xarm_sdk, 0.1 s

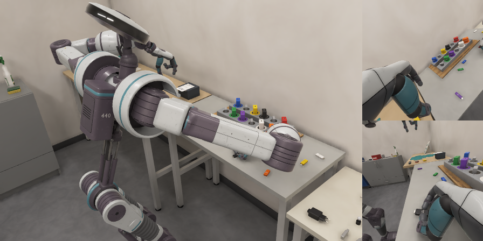R 548 -150 -1, -60 20 -77, 32 95 0, 4, tips 25 40 132, 27 73 135, 8 54 86. L 533 397 325, 1 0 -100, -97 26 -1, 37, tips 21 -18 153, 21 -97 154, 9 -55 93. Base. Camera -432 -1093 1008, 49 72 -50, 79 -61 -9
right.set_servo_cartesian([547.6, -150.0, -0.5, -179.7, -39.6, 160.9])
right.set_gripper_position(26)
right.move_thumb(24.6, 39.6, 132.3)
right.move_index(27.1, 73.0, 135.2)
right.move_middle(8.4, 54.2, 86.0)
left.set_servo_cartesian([533.1, 396.8, 325.1, -179.7, 0.3, -105.1])
left.set_gripper_position(265)
left.move_thumb(21.3, -18.5, 153.0)
left.move_index(21.3, -97.2, 154.4)
left.move_middle(8.5, -54.6, 92.7)
base.move(0.0, 0.0, 0.0)

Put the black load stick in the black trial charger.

right.set_servo_cartesian([548.5, -149.6, 0.5, -179.8, -39.6, 161.0])
right.set_gripper_position(0)
right.move_thumb(24.7, 45.6, 130.4)
right.move_index(28.1, 65.9, 132.1)
right.move_middle(8.4, 54.2, 82.0)
left.set_servo_cartesian([533.3, 396.8, 324.9, -179.7, 0.3, -105.1])
left.set_gripper_position(262)
left.move_thumb(21.3, -18.6, 153.1)
left.move_index(21.5, -97.8, 154.9)
left.move_middle(8.5, -54.0, 92.2)
